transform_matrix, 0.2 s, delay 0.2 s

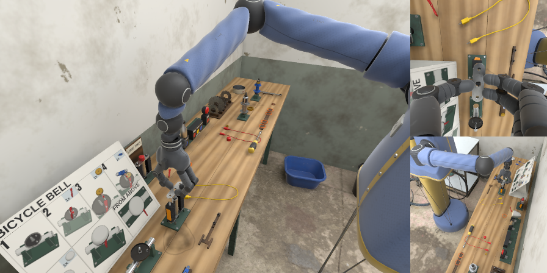R 690 134 146, -2 1 -100, -100 -4 2, 15, tips 0 -20 159, 15 18 160, -15 18 160. Base. Camera 333 610 736, 39 -75 -54, -88 -47 2
matrix: 0.037 -0.999 -0.020 0.690 -0.999 -0.037 0.007 0.134 -0.008 0.020 -1.000 0.146; gripper: 0.015; thumb: 0.000 -0.020 0.159; index: 0.015 0.018 0.160; middle: -0.015 0.018 0.160
base: 0.000 0.000 0.000

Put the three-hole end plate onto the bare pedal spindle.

matrix: 0.032 -0.999 -0.018 0.693 -0.999 -0.032 0.007 0.134 -0.008 0.018 -1.000 0.130; gripper: 0.000; thumb: 0.000 -0.006 0.150; index: 0.015 0.006 0.154; middle: -0.015 0.006 0.154
